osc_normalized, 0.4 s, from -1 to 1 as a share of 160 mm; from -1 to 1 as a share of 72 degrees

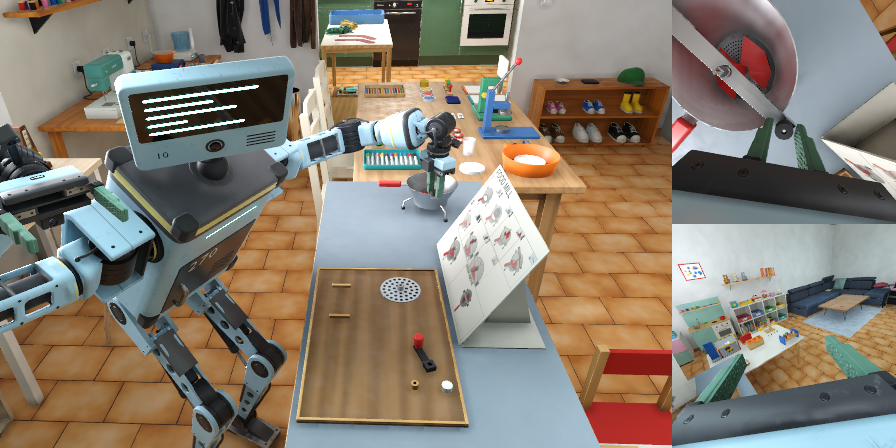R 340 -418 492, 98 -13 -17, -12 -99 9, 110. L 441 604 120, 0 0 -100, 88 -48 0, 30. Base. Camera 941 -700 823, -48 71 -51, 84 54 -3

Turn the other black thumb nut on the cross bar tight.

[0.000, 0.000, 0.000, 0.000, 0.000, 0.000, -1.00, 0.000, 0.000, 0.000, 0.000, -0.001, 0.663, 0.45, 0.000, 0.000, 0.000]
